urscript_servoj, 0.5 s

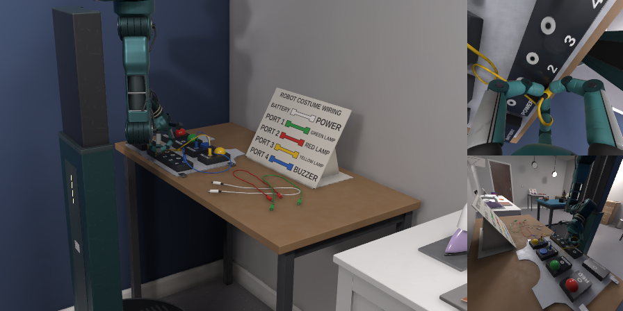R joints -63 -16 126 -33 -90 -124, 229 176 40, -3 0 -100, -100 -1 3, 11, tips 0 -11 134, 14 8 138, -12 7 138. Torso joints 769. Base. Camera -753 -1921 825, 50 80 -33, 85 -53 0
servoj([-1.1042, -0.2794, 2.1994, -0.5781, -1.5759, -2.1588])
rq_move(237)
set_thumb([0.000, -0.011, 0.134])
set_index([0.014, 0.008, 0.138])
set_middle([-0.012, 0.007, 0.138])
set_torso([0.769])
set_base([0.000, 0.000, 0.0000])

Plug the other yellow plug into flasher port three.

servoj([-0.9823, -0.2989, 2.2998, -0.6201, -1.6387, -2.1736])
rq_move(255)
set_thumb([0.000, -0.007, 0.131])
set_index([0.000, 0.000, 0.128])
set_middle([0.001, 0.000, 0.128])
set_base([0.000, 0.000, -0.0004])
